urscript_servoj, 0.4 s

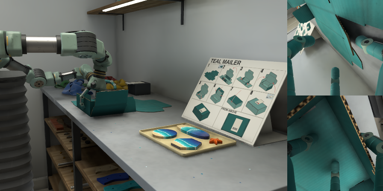R joints 91 13 -106 76 -102 97 91, 498 -41 23, -24 1 -97, -47 87 12, 67, tips 0 -41 146, 36 21 147, -36 21 147. L joints 50 28 -24 58 -110 89 84, 658 177 55, 30 -85 -43, -14 41 -90, 80, tips 0 48 146, 41 -24 147, -42 -24 146. Torso joints 361. Base. Camera 83 -1383 330, 45 88 -18, 89 -46 0
servoj([1.5906, 0.2198, -1.8562, 1.3263, -1.7754, 1.6923, 1.5915]) # right
rq_move(134) # right
set_thumb([0.000, -0.041, 0.146]) # right
set_index([0.036, 0.021, 0.147]) # right
set_middle([-0.036, 0.021, 0.147]) # right
servoj([0.8649, 0.4843, -0.4205, 1.0121, -1.9216, 1.5501, 1.4574]) # left
rq_move(112) # left
set_thumb([0.000, 0.048, 0.146]) # left
set_index([0.041, -0.024, 0.147]) # left
set_middle([-0.042, -0.024, 0.146]) # left
set_torso([0.361])
set_base([0.000, 0.000, 0.0000])

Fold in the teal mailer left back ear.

servoj([1.5687, 0.2051, -1.8688, 1.2907, -1.7715, 1.6932, 1.5624]) # right
rq_move(107) # right
set_thumb([0.000, -0.046, 0.147]) # right
set_index([0.034, 0.018, 0.146]) # right
set_middle([-0.056, 0.028, 0.148]) # right
servoj([0.8752, 0.4584, -0.4005, 1.1108, -1.9871, 1.5547, 1.5798]) # left
rq_move(111) # left
set_thumb([0.000, 0.048, 0.147]) # left
set_index([0.042, -0.024, 0.147]) # left
set_torso([0.360])
set_base([0.000, 0.000, 0.0002])
